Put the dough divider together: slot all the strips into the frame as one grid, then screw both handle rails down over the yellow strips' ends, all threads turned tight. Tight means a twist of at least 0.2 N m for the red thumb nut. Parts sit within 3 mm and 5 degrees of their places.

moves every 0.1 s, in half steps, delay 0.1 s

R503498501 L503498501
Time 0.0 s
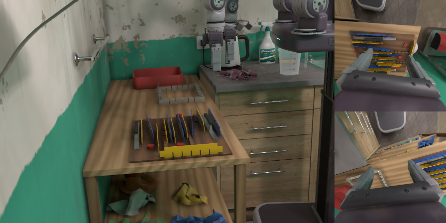C517 R569583703500600500495501400094e597463713 L540573603500600500494500400094e585464619

B502503501
B508511504
B516521507
B523531511
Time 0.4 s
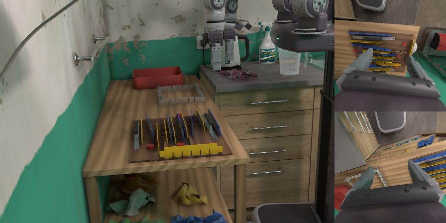C517 R566582699500600500496500400094e593463708 L538572599499600499495499400094e582464614

B529540514
B533547516
B536551517
B537553518
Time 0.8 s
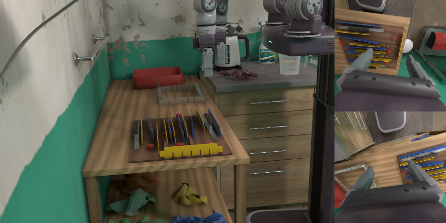C517 R549583675500600500500500400094e577463686 L526573574500600500500500400094e570464592

B536550518
B533546517
B530541514
B524533511
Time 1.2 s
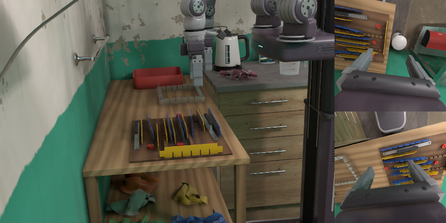C517 R534583650500600501505501400094e561462663 L516573547500600500505500400094e560464568

B517524508
B510514505
hold
hold
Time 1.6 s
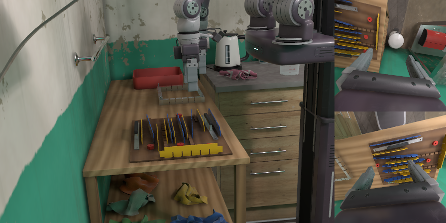C517 R529583641500600501507501400094e556462655 L513573538500600500507500400094e556464561

hold
hold
hold
R499500496
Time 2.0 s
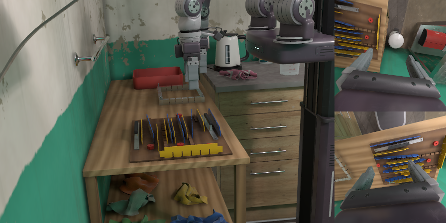C517 R530583643500600500507500400094e556462655 L513573540500600500507500400094e556464561

hold
hold
hold
R501502502500496500460 L513496500500498500500
